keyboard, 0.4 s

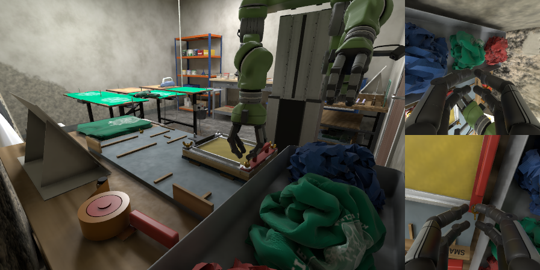R 127 244 530, 0 100 -1, 89 0 -46, 10, tips 18 -13 146, 18 13 146, -18 12 146, -18 -13 146. L 311 72 447, -42 76 -49, -51 -64 -57, 3, tips 18 10 147, 18 -9 147, -18 -10 147, -18 9 147. Base. Camera 356, 0 33 94, 100 1 0

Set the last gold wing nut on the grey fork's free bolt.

R> a59 r6 w59 q11 z2 thumb 0 -1 1 index 0 2 1 middle 0 2 1 ring 0 -2 1 L> a4 f9 w2 i3 q3 j1
